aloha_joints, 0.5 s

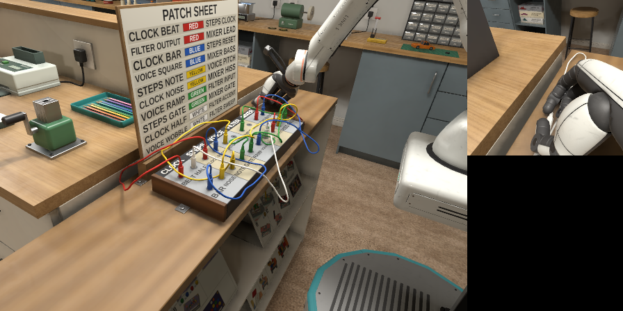R joints 8 29 122 68 -35 28, 690 -160 4, 60 10 -79, 17 -99 0, 1, tips 26 50 154, 26 84 156, 9 62 106, -14 57 94, -30 55 85. Torso joints 459. Base. Camera 245 830 421, 40 -76 -51, -87 -50 6
[0.132, 0.510, 2.125, 1.191, -0.607, 0.497, 0.01, 0.026, 0.050, 0.154, 0.026, 0.084, 0.156, 0.009, 0.062, 0.106, -0.014, 0.057, 0.094, -0.030, 0.055, 0.085, 0.459, 0.000, 0.000, 0.000]

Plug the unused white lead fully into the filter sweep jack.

[0.138, 0.415, 2.230, 1.179, -0.616, 0.507, 0.02, 0.022, 0.049, 0.155, 0.026, 0.084, 0.156, 0.009, 0.062, 0.106, -0.014, 0.056, 0.094, -0.030, 0.056, 0.085, 0.459, 0.000, 0.000, 0.000]
